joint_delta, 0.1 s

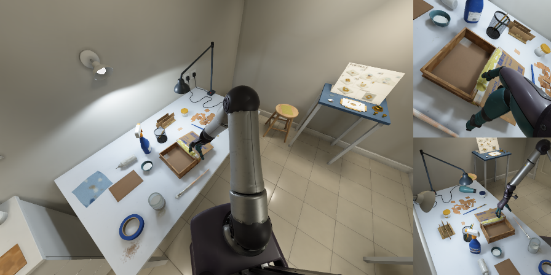R joints 6 48 11 101 -137 -19 108, 529 97 95, -26 2 -97, 79 57 -20, 96, tips 15 -13 123, 24 105 124, 6 106 125, -10 40 66, -22 39 59. Torso joints 727. Base. Camera 19 137 849, 64 -14 -76, -21 -98 0

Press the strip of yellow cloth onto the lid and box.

R529523516491509483477500t500500500i500501500m500501500r500500500l500500500 B500500500
